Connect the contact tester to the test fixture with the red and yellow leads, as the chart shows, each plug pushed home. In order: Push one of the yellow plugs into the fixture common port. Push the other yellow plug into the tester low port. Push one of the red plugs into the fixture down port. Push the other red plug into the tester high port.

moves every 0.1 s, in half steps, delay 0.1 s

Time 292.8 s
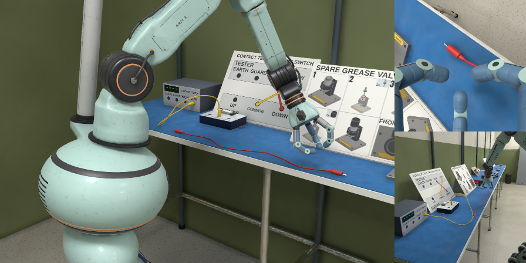C518 R590614552543582463438557554030t500477632i520511633m480512632e517491556

hold
hold
R500500500
R502502499
R508514493
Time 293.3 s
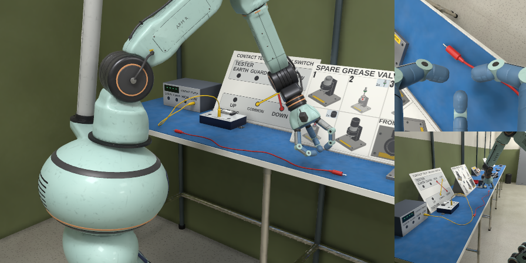C518 R590614552544582463437557553030t500477632i520511633m480512632e517491556

R517526487
R523532483
R523534481498498501500
R520528484
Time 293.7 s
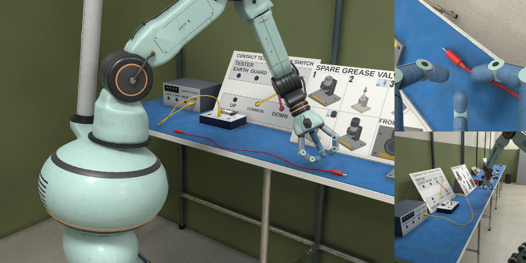C518 R594620549543582463437557553030t500477632i520511633m480512632e522497555

R517522487
R512518491
R507512495
R503506497
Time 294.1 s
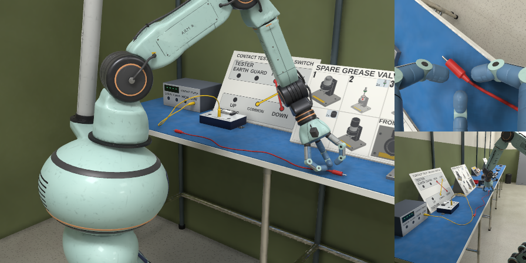C518 R597625547543582463437557552030t500477632i520511633m480512632e525500555

hold
hold
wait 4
R499500498
hold
